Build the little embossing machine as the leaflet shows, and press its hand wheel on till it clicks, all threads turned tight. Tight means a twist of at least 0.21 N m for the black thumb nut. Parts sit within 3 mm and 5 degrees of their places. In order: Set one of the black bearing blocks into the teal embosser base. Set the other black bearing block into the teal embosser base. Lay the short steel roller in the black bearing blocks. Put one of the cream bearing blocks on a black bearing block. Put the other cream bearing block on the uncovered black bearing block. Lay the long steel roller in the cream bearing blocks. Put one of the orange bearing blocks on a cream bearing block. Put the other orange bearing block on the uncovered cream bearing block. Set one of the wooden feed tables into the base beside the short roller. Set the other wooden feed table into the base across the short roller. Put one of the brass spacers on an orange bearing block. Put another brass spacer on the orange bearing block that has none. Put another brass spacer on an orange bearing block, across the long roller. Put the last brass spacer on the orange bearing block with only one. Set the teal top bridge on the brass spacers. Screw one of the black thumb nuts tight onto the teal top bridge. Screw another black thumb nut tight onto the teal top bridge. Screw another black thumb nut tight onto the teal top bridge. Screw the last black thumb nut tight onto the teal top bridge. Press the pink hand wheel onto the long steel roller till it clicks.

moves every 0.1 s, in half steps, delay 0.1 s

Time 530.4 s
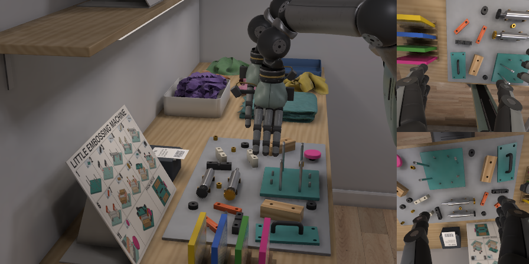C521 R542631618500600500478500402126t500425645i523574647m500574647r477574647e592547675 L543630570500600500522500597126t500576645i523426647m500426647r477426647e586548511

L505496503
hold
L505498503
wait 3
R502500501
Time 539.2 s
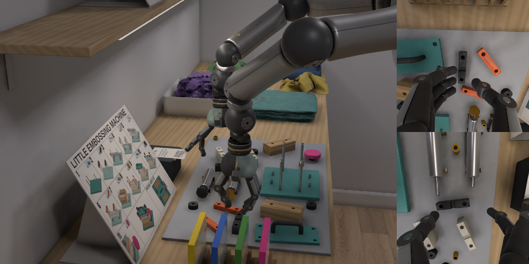C521 R518679665497599483401499513093t500444645i523604628m500555646r477603629e579569706 L525678575500600500403500525029t500526644i523480646m500479646r477480646e554561524

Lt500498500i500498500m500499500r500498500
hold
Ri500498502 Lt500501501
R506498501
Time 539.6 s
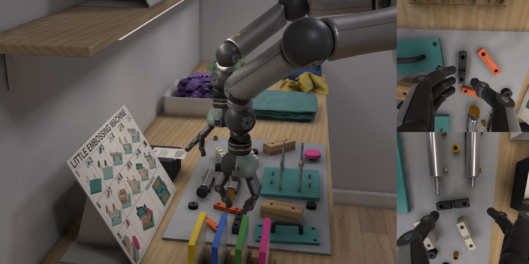C521 R518679665497599483401499513093t500444645i523604628m500555646r477603629e579569706 L525678575500600500403500525028t500524644i523478646m500478646r477478646e554561524

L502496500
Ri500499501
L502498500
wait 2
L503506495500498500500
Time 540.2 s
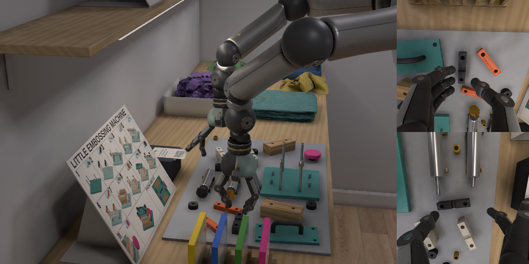C521 R518679665497599483401500513093t500444645i523604628m500555646r477603629e579569706 L524678575500600500403500525029t500525645i523477646m500478646r477477646e554561524

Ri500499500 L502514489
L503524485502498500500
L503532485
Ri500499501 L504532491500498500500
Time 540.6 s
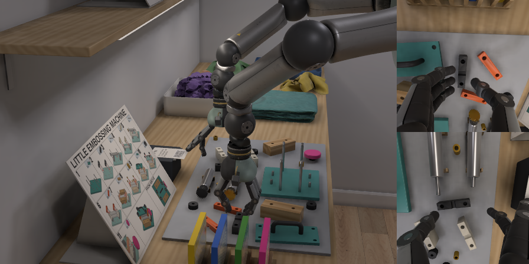C521 R518679665497599483401500513093t500444645i523603629m500555646r477603629e579569706 L524681573500600500403500523029t500525645i523477646m500478646r477477646e554563523

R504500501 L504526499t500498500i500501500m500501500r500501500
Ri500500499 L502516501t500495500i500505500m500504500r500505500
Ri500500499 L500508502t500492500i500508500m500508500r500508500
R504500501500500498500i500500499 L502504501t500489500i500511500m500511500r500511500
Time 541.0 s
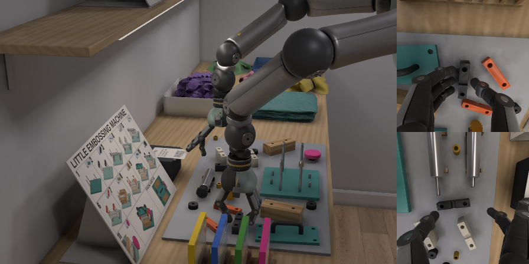C521 R518679665497599483401499513093t500444645i523602629m500555646r477603629e579569707 L524687572500600500403500523027t500523645i523478646m500479646r477478646e554567524

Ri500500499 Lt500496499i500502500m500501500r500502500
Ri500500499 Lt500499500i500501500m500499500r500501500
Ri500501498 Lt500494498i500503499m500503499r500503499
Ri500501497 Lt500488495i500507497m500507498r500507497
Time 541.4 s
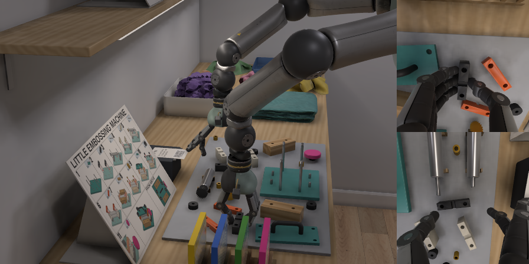C521 R518679665497598483401499513093t500444645i523602630m500555646r477603629e579569707 L525688572500600500403500523017t500518645i523484647m500483647r477484647e554567524

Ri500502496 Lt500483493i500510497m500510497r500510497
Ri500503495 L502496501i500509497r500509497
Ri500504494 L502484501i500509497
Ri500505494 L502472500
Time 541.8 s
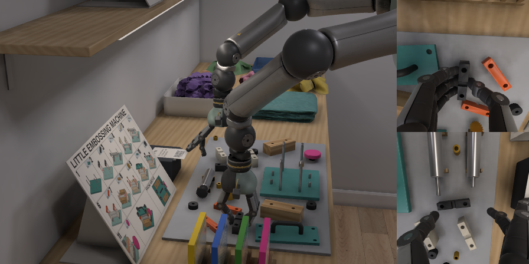C521 R518679665497598483401499513093t500444645i523603629m500555646r477603629e579569707 L525687572500600500403500523013t500516644i523485646m500485646r477485646e554567524

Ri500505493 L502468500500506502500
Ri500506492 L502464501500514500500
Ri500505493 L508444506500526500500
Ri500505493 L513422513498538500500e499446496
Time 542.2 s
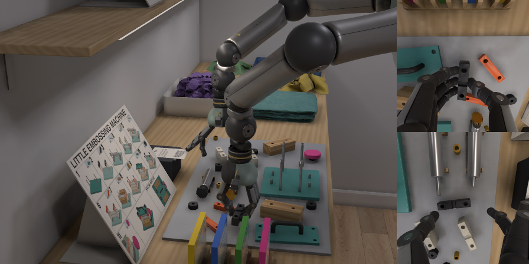C521 R518679665498599483401500513093t500444645i523605627m500555646r477603629e579569706 L525681572500600501404500527013t500516644i523485646m500485646r477485646e555563522

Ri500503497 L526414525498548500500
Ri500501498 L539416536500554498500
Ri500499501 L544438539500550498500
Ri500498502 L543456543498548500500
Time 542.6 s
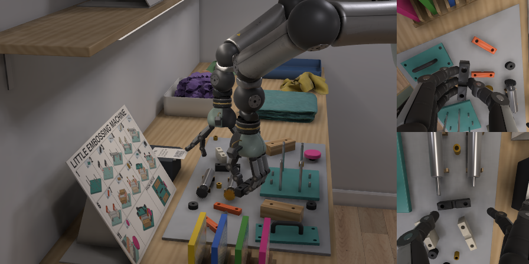C521 R518679665498599483401500513093t500444645i523606626m500555646r477603629e579569706 L530664577500600501419499558013t500516644i523485646m500485646r477485646e556552521

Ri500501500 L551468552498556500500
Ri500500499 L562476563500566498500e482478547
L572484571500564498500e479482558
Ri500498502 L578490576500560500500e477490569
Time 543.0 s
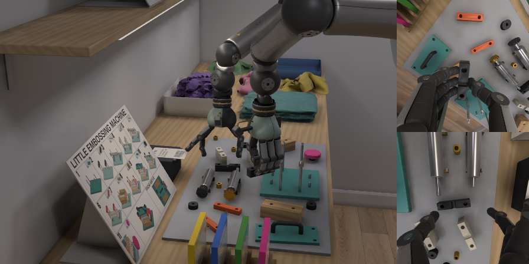C521 R518679665498599483401500513093t500444645i523605627m500555646r477603629e579569706 L542656590500600500456500590013t500516644i523485646m500485646r477485646e553546527

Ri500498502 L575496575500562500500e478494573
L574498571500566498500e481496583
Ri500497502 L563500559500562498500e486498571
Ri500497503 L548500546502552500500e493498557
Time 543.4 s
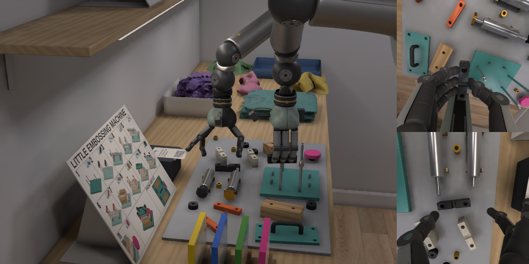C521 R518679665498598483401500513093t500444645i523603628m500555646r477603629e579569706 L558656606500600500502500600013t500516644i523485646m500485646r477485646e549544544

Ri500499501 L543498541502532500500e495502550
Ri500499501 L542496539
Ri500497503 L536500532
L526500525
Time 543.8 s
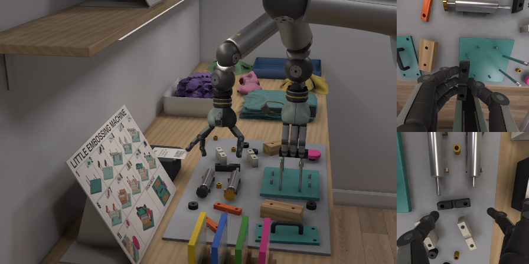C521 R518679665498598483401500513093t500444645i523604628m500555646r477603629e579569706 L566656614500600500522499598013t500516644i523485646m500485646r477485646e547544555

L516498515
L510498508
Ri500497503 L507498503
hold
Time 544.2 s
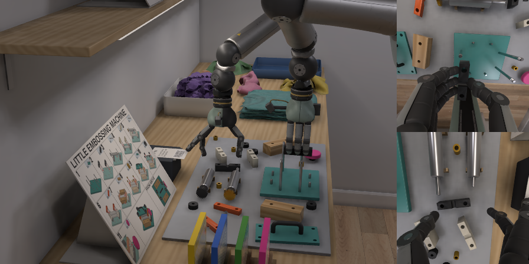C521 R518679665497598483401500513093t500444645i523603629m500555646r477603629e579569706 L570656618500600500522499598013t500516644i523485646m500485646r477485646e547545560

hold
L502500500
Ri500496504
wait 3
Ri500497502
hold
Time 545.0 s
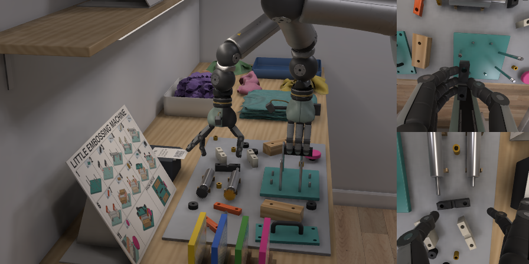C521 R518679665497598483401499513093t500444645i523602630m500555646r477603629e579569707 L570656618500600501522499598013t500516644i523485646m500485646r477485646e547545561

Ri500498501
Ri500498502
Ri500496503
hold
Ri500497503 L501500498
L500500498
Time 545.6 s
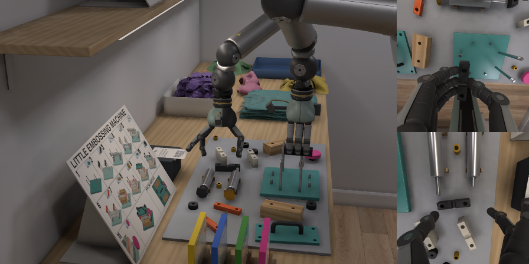C521 R518679665497598483401500513093t500444645i523602629m500555646r477603629e579569706 L570656618500600501522499598013t500516644i523485646m500485646r477485646e547545561

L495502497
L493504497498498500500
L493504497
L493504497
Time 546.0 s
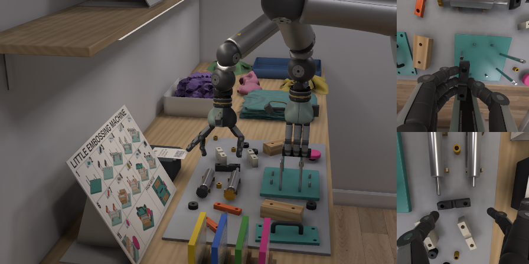C521 R518679665497598483401500513093t500444645i523603629m500555646r477603629e579569707 L568657617500600500521500598013t500516644i523485646m500485646r477485646e547546560

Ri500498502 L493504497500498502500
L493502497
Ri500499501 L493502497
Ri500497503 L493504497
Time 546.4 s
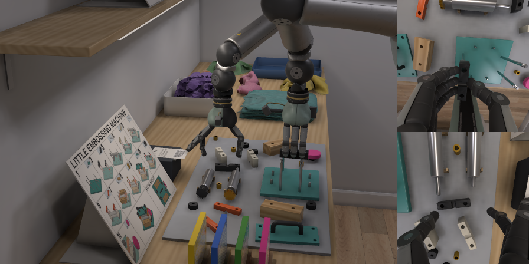C521 R518679665497598483401499513093t500444645i523603629m500555646r477603629e579569707 L567658617500600500520500598013t500516644i523485646m500485646r477485646e547546560

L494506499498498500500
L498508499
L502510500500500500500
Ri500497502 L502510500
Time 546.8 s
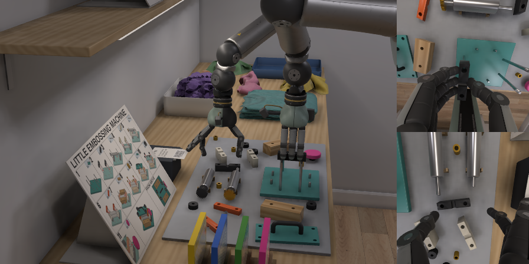C521 R518679665497598483401499513093t500444645i523602630m500555646r477603629e579569707 L565660617500600499519501598013t500516644i523485646m500485646r477485646e547547560

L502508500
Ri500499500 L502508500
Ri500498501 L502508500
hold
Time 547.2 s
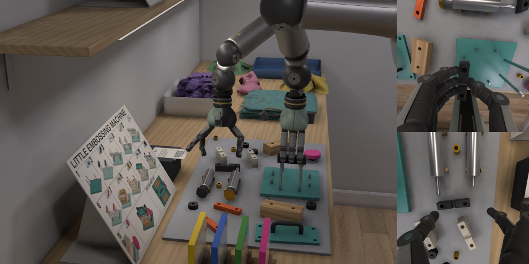C521 R518679665497598483401500513093t500444645i523602629m500555646r477603629e579569707 L565662617500600499519501598013t500516644i523485646m500485646r477485646e547549560

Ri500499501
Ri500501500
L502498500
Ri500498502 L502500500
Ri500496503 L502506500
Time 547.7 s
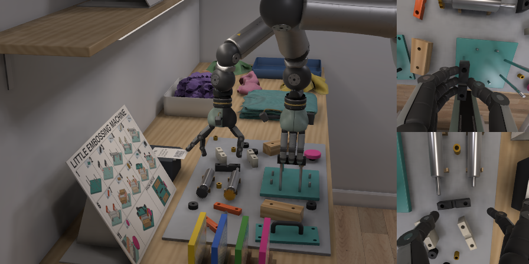C521 R518679665498598483401500513093t500444645i523604627m500555646r477603629e579569706 L565662617500600499519501598013t500516644i523485646m500485646r477485646e547550560

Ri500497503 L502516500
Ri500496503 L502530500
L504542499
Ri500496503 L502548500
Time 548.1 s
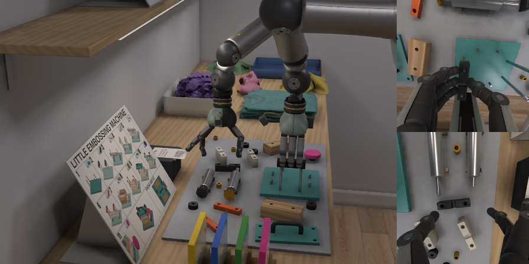C521 R518679665498598483401500513093t500444645i523603628m500555646r477603629e579569706 L565666617500600499519501598013t500516644i523485646m500485646r477485646e546552561

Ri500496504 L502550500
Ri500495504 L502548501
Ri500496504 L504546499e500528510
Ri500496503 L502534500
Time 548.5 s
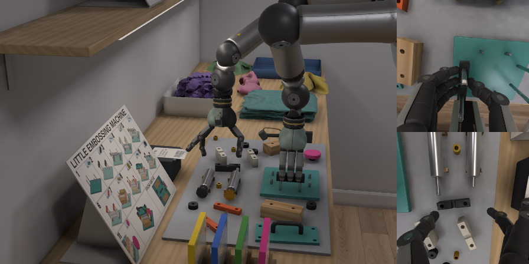C521 R518679665497598483401500513093t500444645i523603629m500555646r477603629e579569706 L565677617500600499519501598013t500516644i523485646m500485646r477485646e546561563

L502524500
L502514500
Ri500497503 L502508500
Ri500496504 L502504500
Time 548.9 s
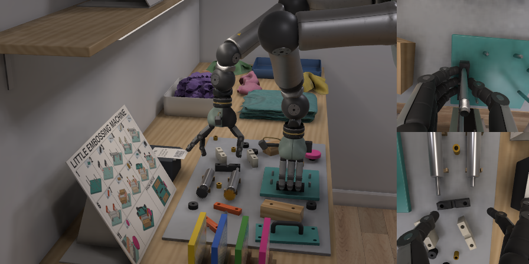C521 R518679665497598483401500513093t500444645i523602629m500555646r477603629e579569706 L565683616500600499519501598013t500516644i523485646m500485646r477485646e547564565

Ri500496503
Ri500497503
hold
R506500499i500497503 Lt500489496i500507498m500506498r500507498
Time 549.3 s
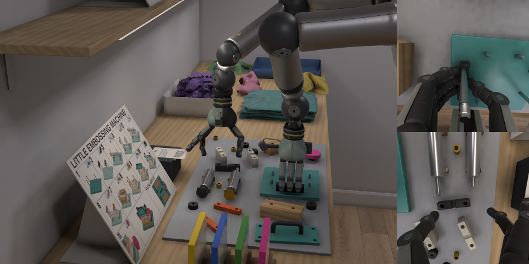C521 R518679665497598483401500513093t500444645i523603629m500555646r477603629e579569707 L565684616500600499519501598013t500516644i523485646m500485646r477485646e547565565

R513498495500498498500 Lt500496499i500502499m500502499r500502499
R520498489500496498500i500495504 Lt500501500i500499500m500499500r500499500
R522498489500494500500i500498501
R520496489500494500500i500502498 Lt500501500i500499500m500499500r500499500
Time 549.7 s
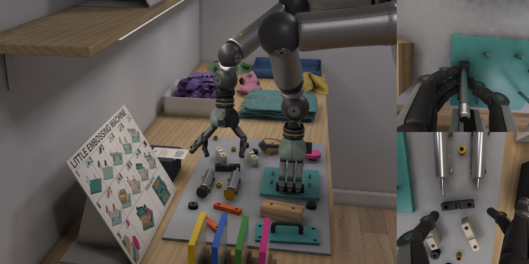C521 R520679664498598482401500512093t500444645i523600632m500555646r477603629e579569707 L565684617500600499519501598015t500517645i523484647m500484646r477485647e547565565

R516496490i500504496 Li500499500m500499500r500499500
R511498493 L502496500t500503500i500497500m500497500r500497500
L502484500t500506500i500495500m500495500r500495500
R504498499i500501499 L502468500r500495500
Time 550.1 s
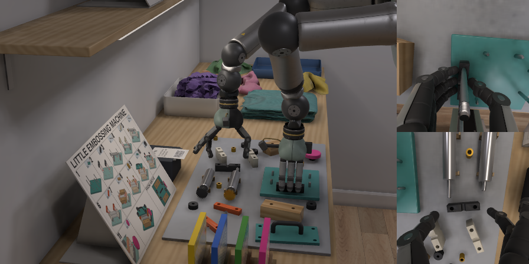C521 R524679662499598482400500509093t500444645i523602630m500555646r477603629e580569709 L565684616500600499519501598019t500519645i523482647m500482646r477482647e547565565

R504498499 L502444500
L502422500
L501414498i500499500m500499500
L501414498
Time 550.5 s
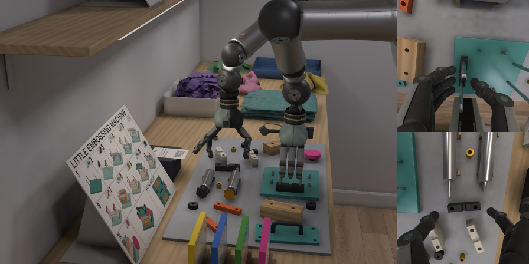C521 R524679662499598482400500509093t500444645i523602629m500555646r477603629e580569709 L565670617499600499519501598027t500524645i523479647m500479647r477478647e546557562

L502424500
L497436497
L479454480e507462468
L458468463e508468449
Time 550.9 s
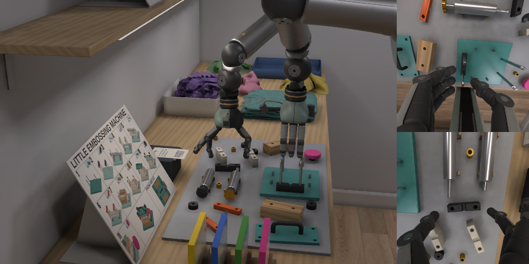C521 R524679662499598482400500509093t500444645i523602629m500555646r477603629e580569709 L564655616499600500519500598028t500524645i523478647m500478647r477478647e547545558

L439480442
L426488431
L421494426
L421496428
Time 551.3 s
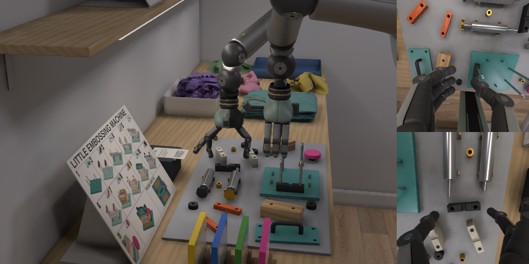C521 R524679662499598482400500509093t500444645i523602629m500555646r477603629e580569709 L552651605500600500519500598028t500524645i523478647m500478647r477478647e550540544

L421498428
L422498430e516496453
L432498438e512502464
L445498451e507520470
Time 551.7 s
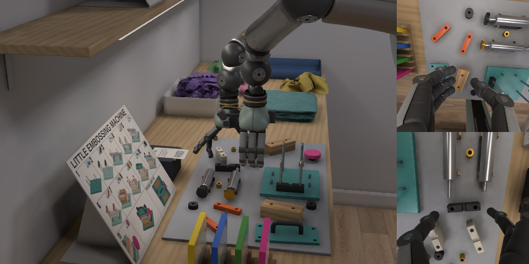C521 R524679662499598482400500509093t500444645i523602629m500555646r477603629e580569709 L533651588500600500519500598028t500524645i523478647m500478647r477478647e554540530

L463500466e505522476
L476498477500500500500
L487498487
L494498493
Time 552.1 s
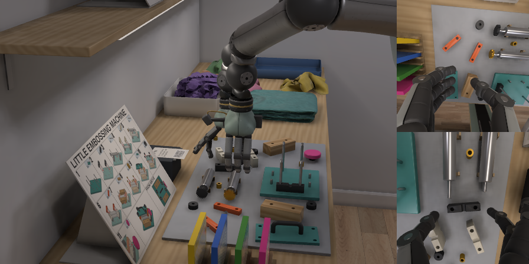C521 R524679661499598483400500509093t500444645i523602629m500555646r477603629e580569709 L526651581500600501519499598028t500524645i523478647m500478647r477478647e555543524

L500498498
hold
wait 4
L503498503
hold
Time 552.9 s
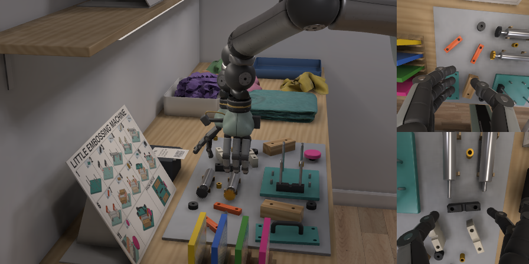C521 R524679662499598482400500509093t500444645i523602629m500555646r477603629e580569709 L524651580500600500519500598028t500524645i523478647m500478647r477478647e555543524

hold
hold
R502506501
R502514501
R502522500
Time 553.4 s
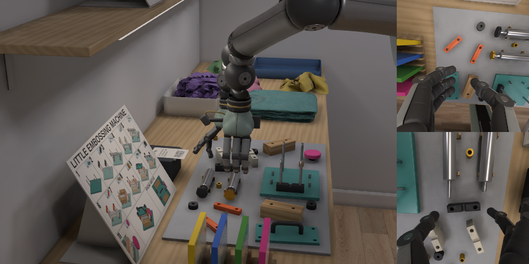C521 R524680662499598482400500509093t500444645i523602629m500555646r477603629e580569709 L524651580500600500519500598028t500524645i523478647m500478647r477478647e555543524

R502528500
R502526500
R502520501t500502500m500498500
R502512501t500505500m500494500 L504496501
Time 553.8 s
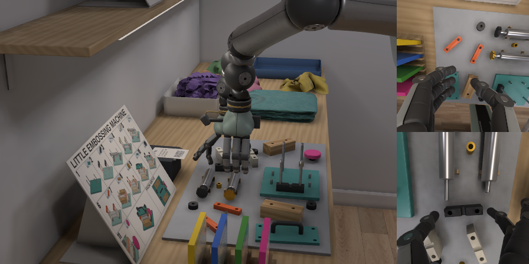C521 R524685661499598482400501509093t500444645i523602629m500555646r477603629e579573707 L524651580500600500519500598028t500524645i523478647m500478647r477478647e555543524

R502506501t500509500m500491500
Rt500511500m500489500
Rm500495500
Rt500503500m500499500
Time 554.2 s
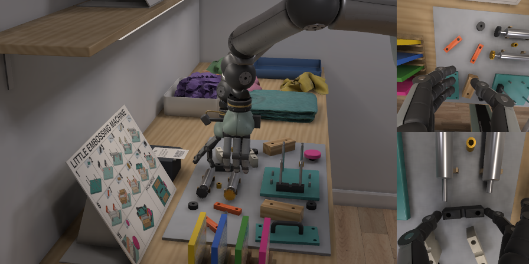C521 R523688662499598482400500509082t500449645i523602629m500549646r477603629e579575706 L525651580500600500519500598028t500524645i523478647m500478647r477478647e555543524

Rt500499501i500500501m500490500r500498502
Rt500505500i500497503m500480498r500494505
Rt500511500i500494505m500474497
R502496501t500514499i500494505m500478497r500494505
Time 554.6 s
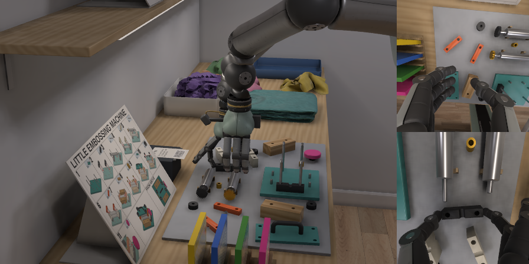C521 R523687662499598482400500509077t500451645i523603629m500545647r477602630e579574706 L524651580500600500519500598028t500524645i523478647m500478647r477478647e555543524

R502486501t500520498i500494505m500476496r500494505
R502476501500498500500i500494505r500494505
R502472501500492502500i500493505r500493505e493476497
R504472499503482503500t500517499i500493504m500475496e492474494
